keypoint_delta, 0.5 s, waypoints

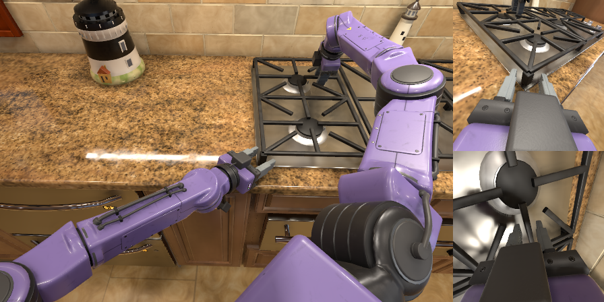R 327 501 760, 8 94 34, 3 -34 94, 32. L 92 514 409, 69 31 65, 69 0 -73, 48. Camera 542, 0 76 65, 100 0 0

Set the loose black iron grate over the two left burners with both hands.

R501440471498500498498500498 L460470460500500500500500500
